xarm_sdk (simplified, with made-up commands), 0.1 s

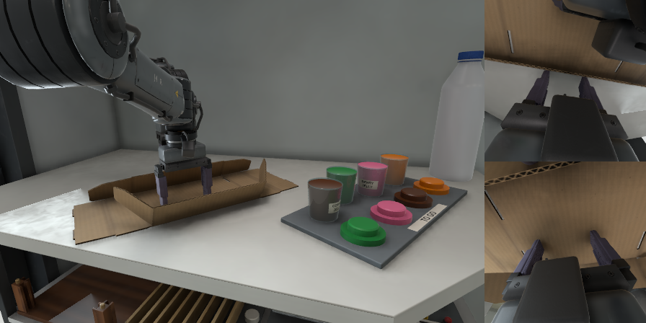R 184 29 15, 0 0 -100, 99 13 0, 94. L 196 150 60, 0 1 -100, -99 -14 0, 60. Base. Camera 70 -589 265, 37 89 -27, 92 -39 -3
right.set_servo_cartesian([184.0, 28.8, 15.0, 180.0, -0.2, 97.7])
right.set_gripper_position(850)
left.set_servo_cartesian([195.8, 150.5, 60.1, -179.9, 0.3, -82.2])
left.set_gripper_position(543)
base.move(0.0, 0.0, 0.0)

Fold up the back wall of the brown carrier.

right.set_servo_cartesian([181.0, 24.7, 4.0, 180.0, 0.0, 97.7])
left.set_servo_cartesian([187.4, 171.4, 75.1, -179.9, 0.0, -82.1])
base.move(0.1, 0.2, 0.0)
